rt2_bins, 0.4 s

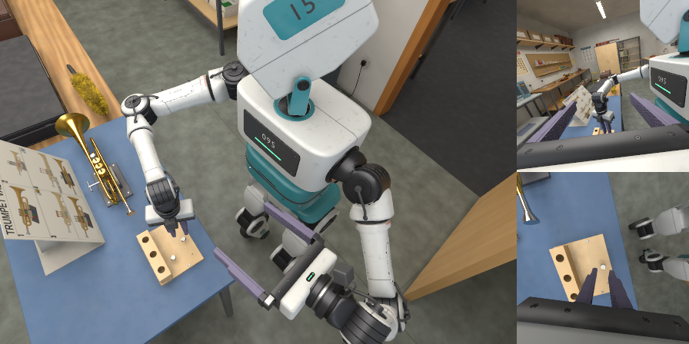R 423 -94 87, 0 -1 -100, -87 50 0, 27. L 358 157 450, 10 -99 -13, -99 -9 -6, 128. Base. Camera 508 326 995, -40 -39 -83, -74 67 4

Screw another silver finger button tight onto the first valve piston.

0 128 128 109 128 128 128 200 128 128 128 128 128 128 0 128 128 128
